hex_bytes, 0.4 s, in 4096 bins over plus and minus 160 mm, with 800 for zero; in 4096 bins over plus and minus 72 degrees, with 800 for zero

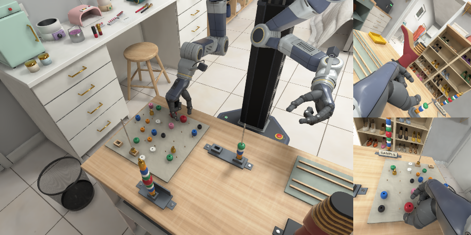R -33 610 618, 20 93 -32, -85 0 -52, 25, tips 15 19 124, 15 74 126, 6 43 74, -10 40 66, -22 39 59. L 301 480 457, -93 18 -32, -32 0 95, 21, tips 15 -21 125, 15 -72 125, 6 -44 74, -10 -40 66, -22 -39 60. Base. Camera 652, -7 71 70, 100 9 0

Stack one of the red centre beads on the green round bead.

7C87FD8A7800800800BEC800800800800800800800800800800800800800800800800800800800800800C6C800800800800800800800800800800800800800800800800800800
